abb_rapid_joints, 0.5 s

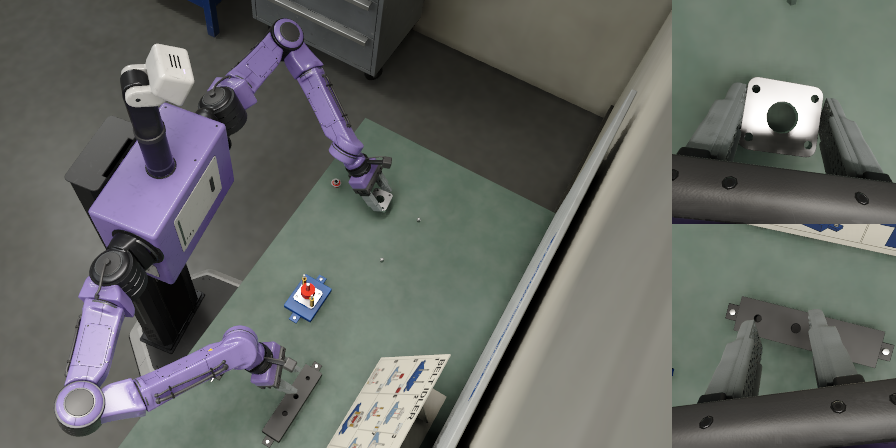R joints 104 79 64 134 41 66 32, 473 -244 136, 51 14 -85, 26 -97 0, 41. L joints 112 89 40 124 31 48 41, 479 365 48, 57 -2 -82, -5 -100 0, 61. Torso joints 814. Base. Camera 706 -690 1775, -16 47 -87, 92 38 4
T_ROB_R: MoveAbsJ [104.0,78.6,64.3,133.6,41.4,66.1,31.5], vmax, fine, tool0;
T_ROB_R: g_MoveTo 40.5;
T_ROB_L: MoveAbsJ [112.0,88.7,40.2,123.7,30.9,48.2,41.4], vmax, fine, tool0;
T_ROB_L: g_MoveTo 61.0;
Set_torso [813.5];
Set_base [0.0,0.0,0.0];

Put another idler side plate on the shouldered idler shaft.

T_ROB_R: MoveAbsJ [104.0,78.7,64.3,133.6,41.4,66.1,31.5], vmax, fine, tool0;
T_ROB_L: MoveAbsJ [114.8,85.6,41.2,129.7,46.4,44.5,18.3], vmax, fine, tool0;
T_ROB_L: g_MoveTo 51.2;
